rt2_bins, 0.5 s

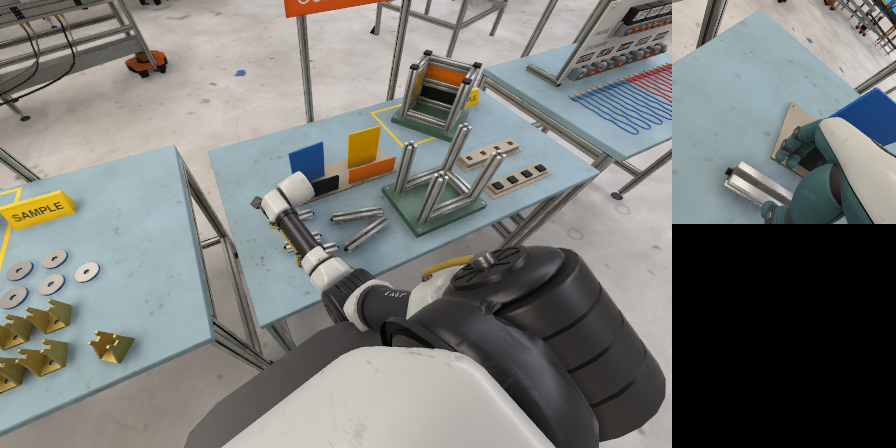R 580 -231 75, 0 0 -100, 97 -23 0, 44, tips 15 17 124, 23 76 125, 7 76 125, -10 40 66, -21 39 59. Base. Head -35 55. Camera 51 -43 766, 47 -33 -82, -57 -82 0

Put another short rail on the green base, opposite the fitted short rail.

0 128 129 120 128 128 128 139 128 128 128 128 128 128 128 128 128 128 128 128 128 128 128 128 128 128 128 128
